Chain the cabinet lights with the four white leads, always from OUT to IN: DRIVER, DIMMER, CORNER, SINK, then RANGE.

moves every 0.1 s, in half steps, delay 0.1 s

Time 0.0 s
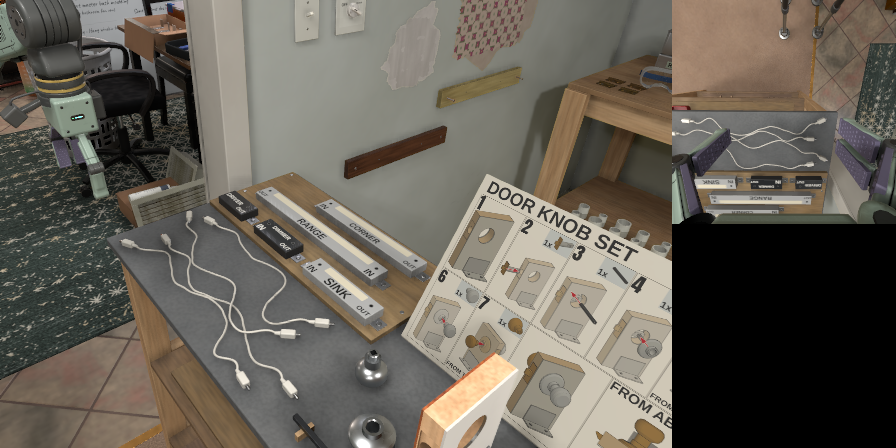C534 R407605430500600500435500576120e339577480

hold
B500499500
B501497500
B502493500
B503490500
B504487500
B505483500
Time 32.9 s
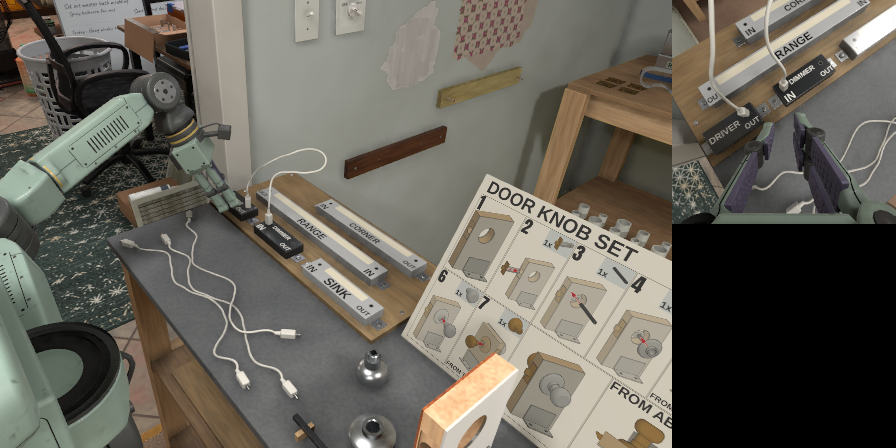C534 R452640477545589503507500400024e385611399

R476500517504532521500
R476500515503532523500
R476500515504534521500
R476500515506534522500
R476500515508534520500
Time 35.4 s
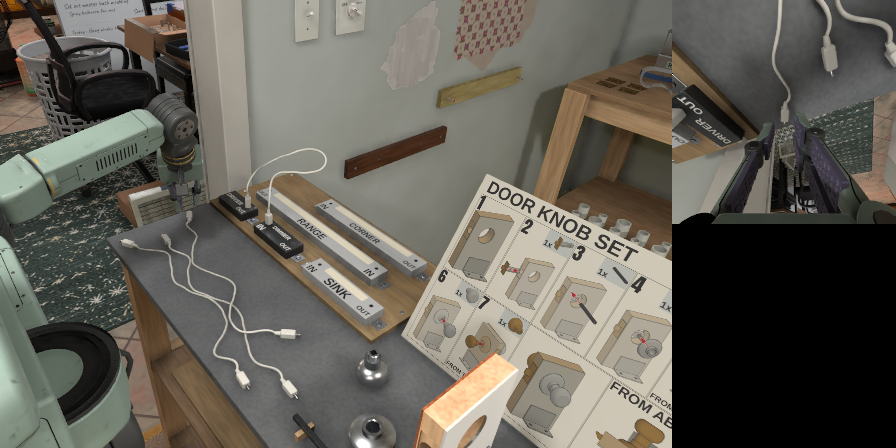C534 R427650489491592538403500477024e380605394

hold
R496516501514504503500
R494530499525506505500
R497536497531508507500
R501532496531508507500
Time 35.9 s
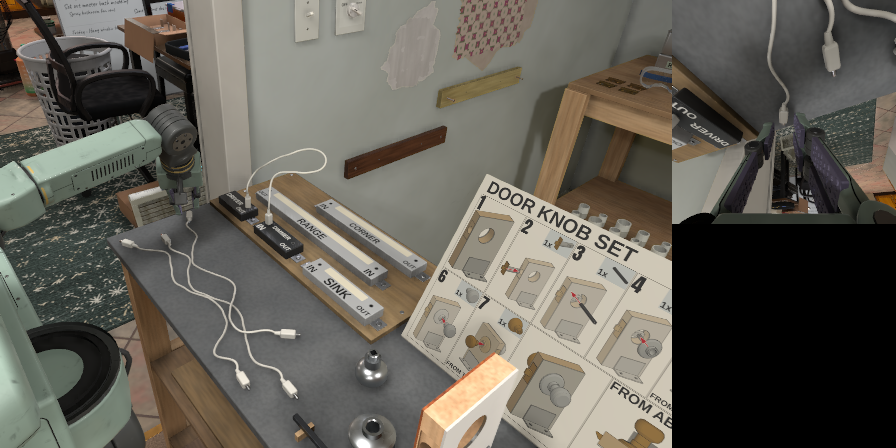C534 R426653489490588546402500479024e376607391

R501524496520506504500
R500516498
hold
hold
hold
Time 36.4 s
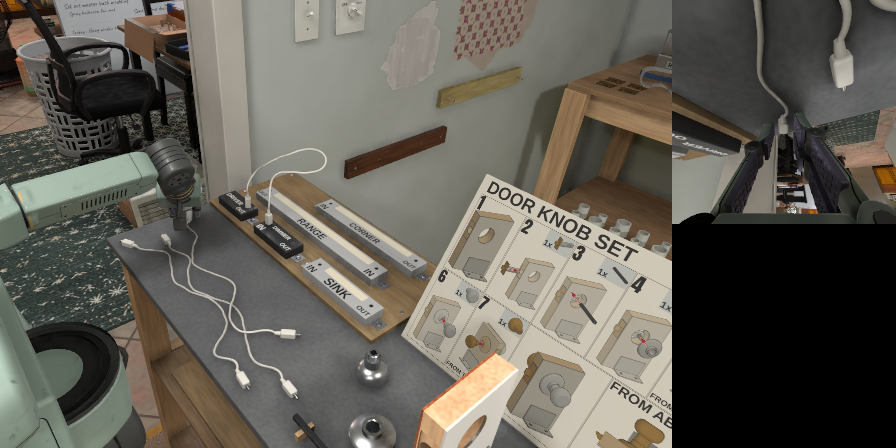C534 R426658489489580559402500482024e371610386

hold
R500502500500500498476
hold
R500502500500500500500
hold
hold
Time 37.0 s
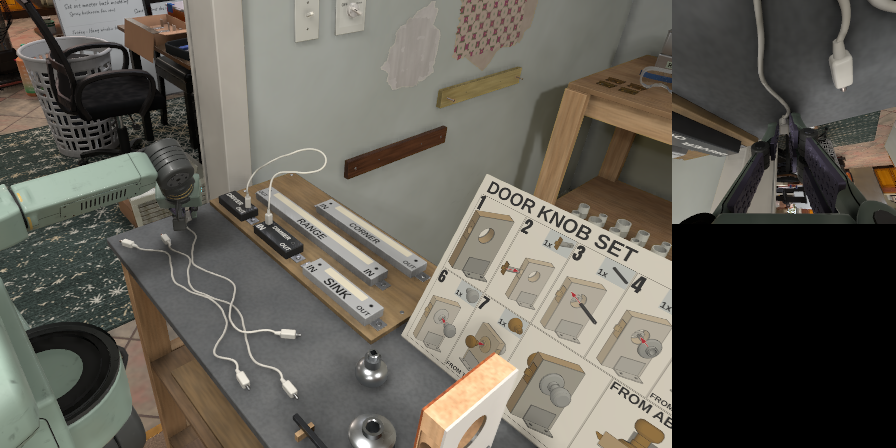C534 R426658489489580559402500482013e371610386

hold
hold
hold
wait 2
R504492499498498500500
R509482498494492499500
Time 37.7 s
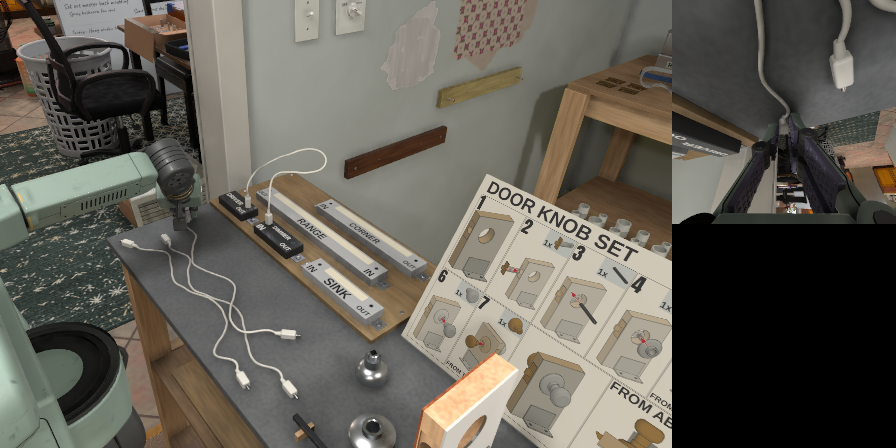C534 R426658489489580559402500482012e371610386

R513468497488484498500
R515458495481476494500
R520454494477472493500
R522454494477472493500
R524456493477472491500
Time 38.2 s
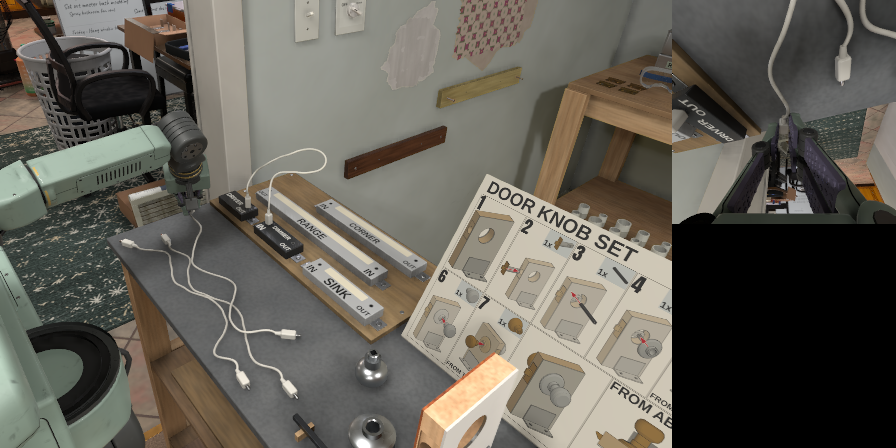C534 R430650488484587546406500467012e379604393

R524456491478470489500
R524458491478470487500
R524460491478472487500
R527462489480472488500
R529464488481472486500
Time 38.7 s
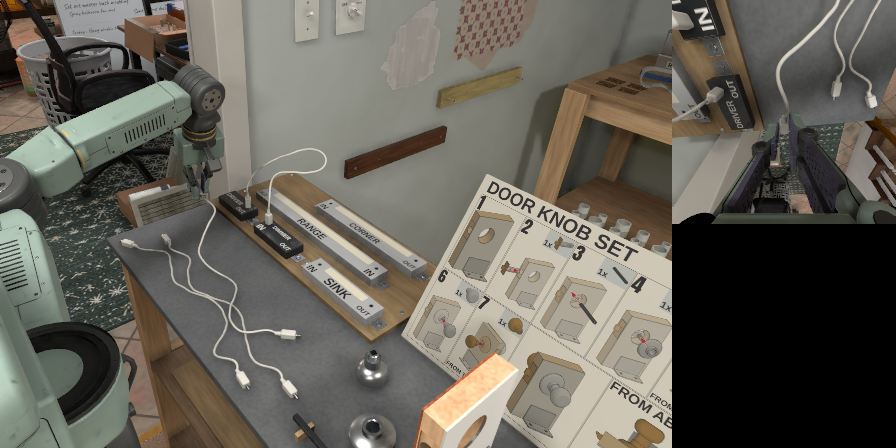C534 R436639486485596523417500444012e392597401

R532466486481472484500
R532468486483472484500
R534472485483470482500
R534476485484470480500
R536480483486472481500
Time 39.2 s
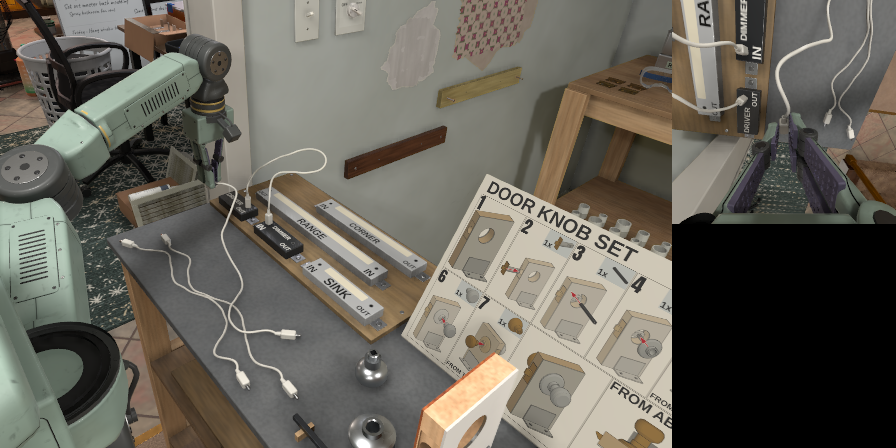C534 R444630482495600504435500424012e403595405

R537484481486472481500
R539488480488472479500
R537492479489472477500
R539496480490472478500
R539500478491470476500
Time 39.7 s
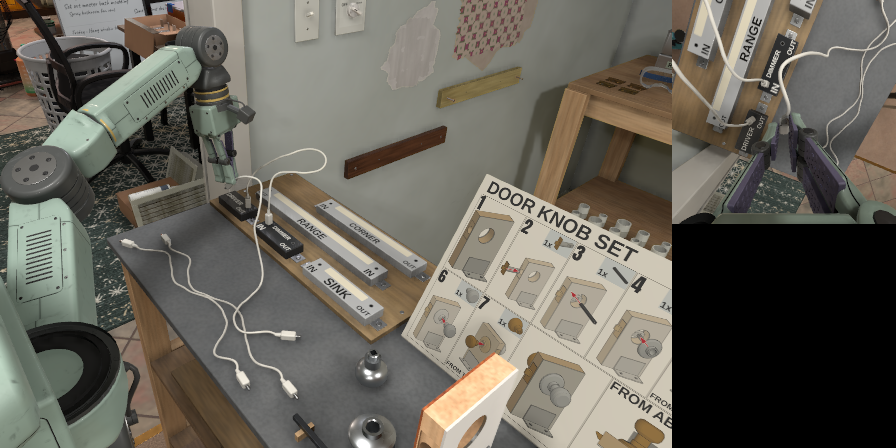C534 R454626477515599493457500410012e404596407

R541504478491470476500
R538506477493472476500
R540510476495472474500
R538512475495472474500
R538514477497472475500
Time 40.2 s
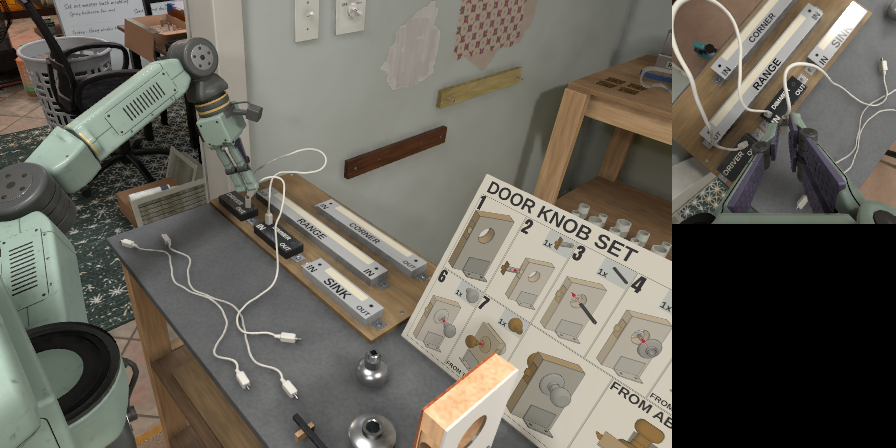C534 R465627471537593494482501402012e396603404

R538520477497472475500
R536524477500472473500
R533526478501470474500e449560471
R531530480503470474500
R531534480503472474500
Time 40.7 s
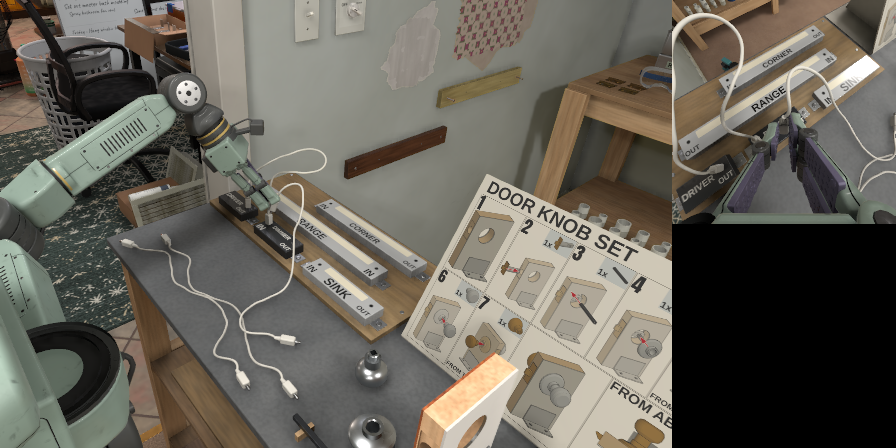C534 R474631465556583504506500400012e383615399

R527538481505472475500
R522538484505472475500
R517532487507474477500
R513526488507476479500
R508516491505482485500
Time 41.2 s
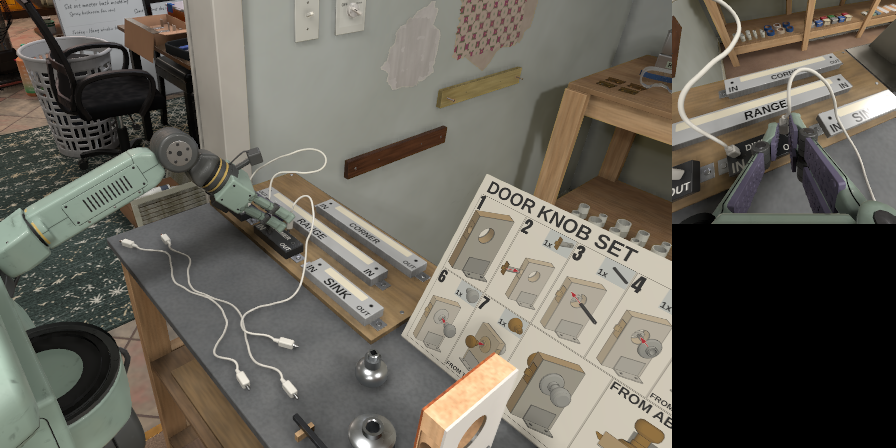C534 R481640461569568523532500405012e373629389

R503510495504490491500
hold
hold
hold
hold
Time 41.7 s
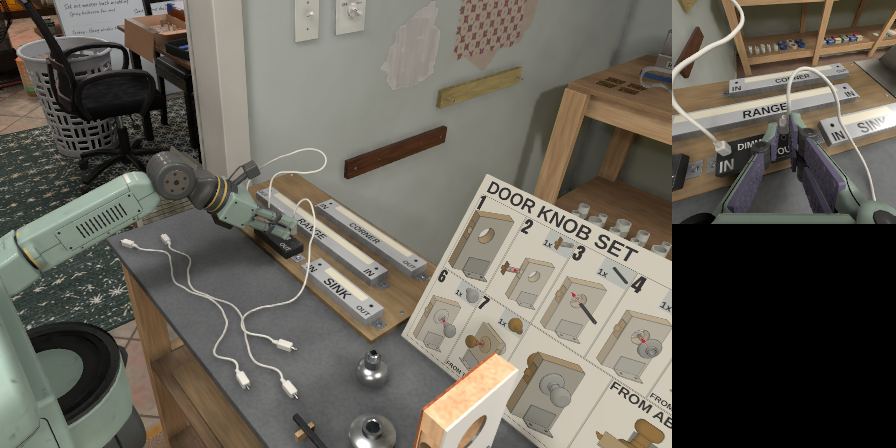C534 R482644459573560534542500409012e370634385

hold
R500502502
R500502502500498500500
hold
hold
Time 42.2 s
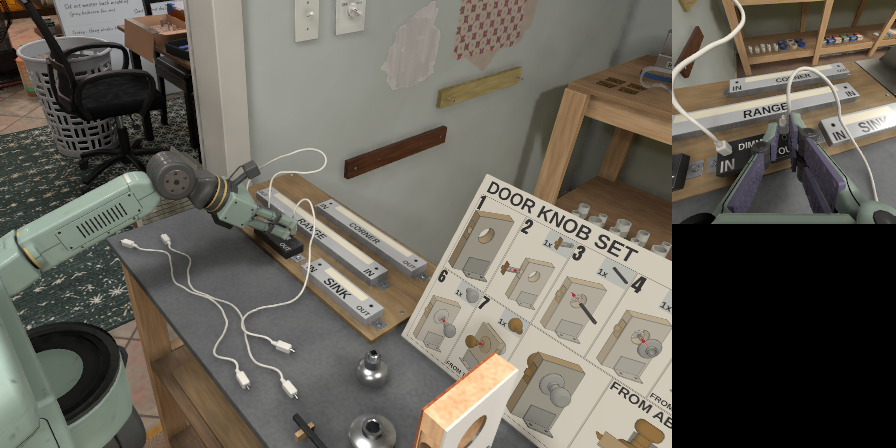C534 R482644459572560534542500409012e370634385

hold
hold
hold
hold
hold
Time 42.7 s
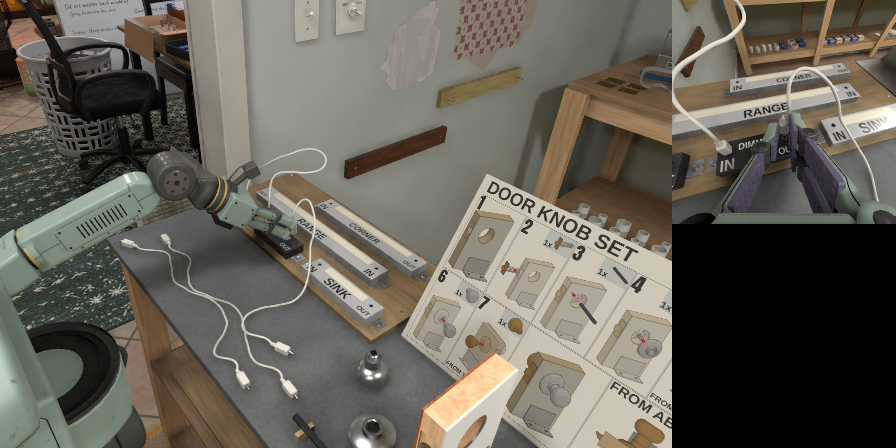C534 R482644459572560534543500410012e370634385

hold
hold
hold
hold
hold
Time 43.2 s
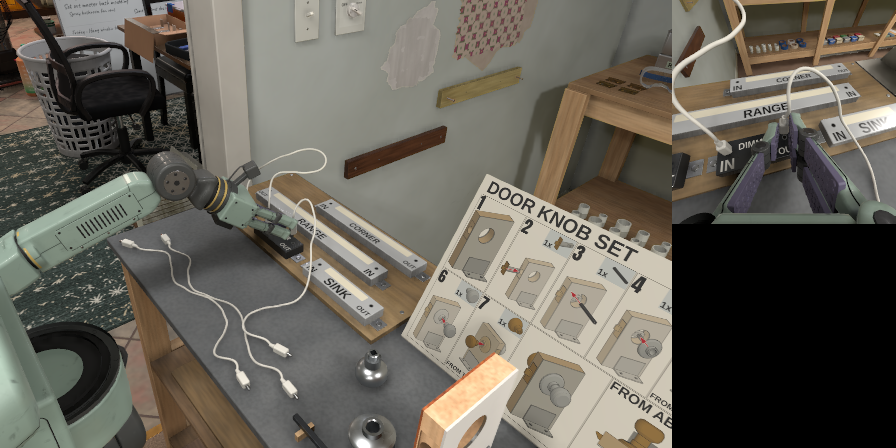C534 R482644459572560534543500410012e370634385

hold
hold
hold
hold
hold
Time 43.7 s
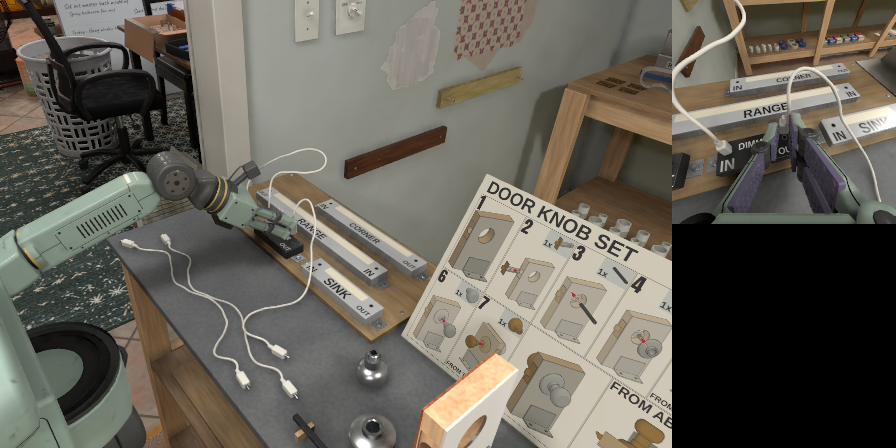C534 R482644459572560534543500410012e370634385

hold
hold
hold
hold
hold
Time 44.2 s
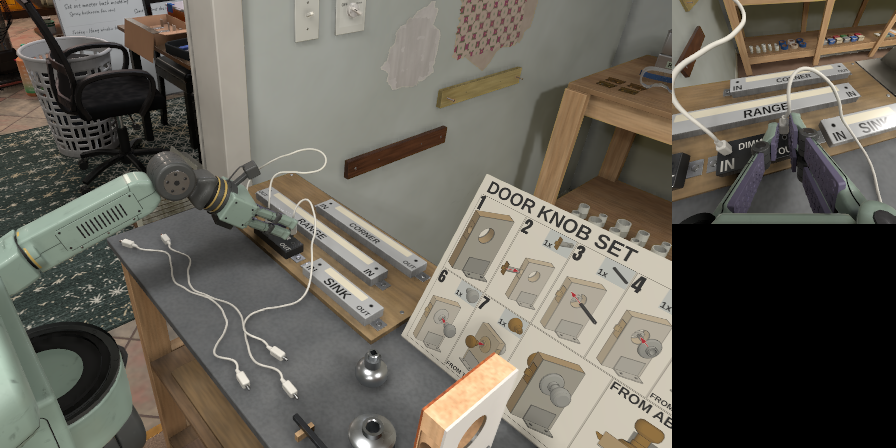C534 R482644459572560534543500410012e370634385

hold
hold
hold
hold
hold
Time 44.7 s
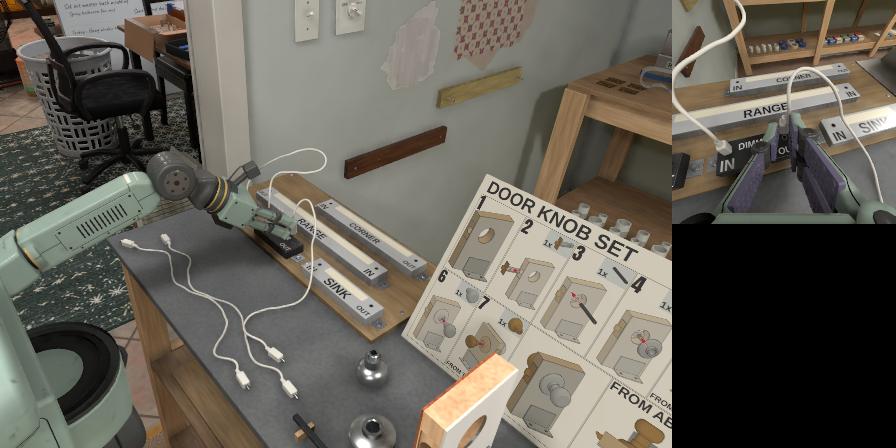C534 R482644459572560534543500410012e370634385

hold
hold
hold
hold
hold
